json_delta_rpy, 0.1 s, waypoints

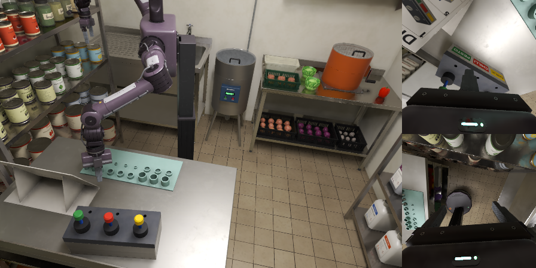R 484 -241 504, 0 0 -100, 0 -100 0, 110. L 286 677 242, 1 28 -96, -94 -32 -11, 0. Base. Camera -27 1449 1109, -10 -77 -63, -99 9 6

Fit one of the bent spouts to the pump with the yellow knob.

{"right": {"position": {"x": -0.1, "y": -0.2, "z": -0.3}, "rotation": {"roll": 0.1, "pitch": 0.0, "yaw": 0.0}}, "left": {"position": {"x": 22.8, "y": -66.4, "z": -5.9}, "rotation": {"roll": 4.9, "pitch": 6.5, "yaw": -26.6}}, "base": {"forward": -0.2, "left": -0.7, "turn_left": 0.0}}
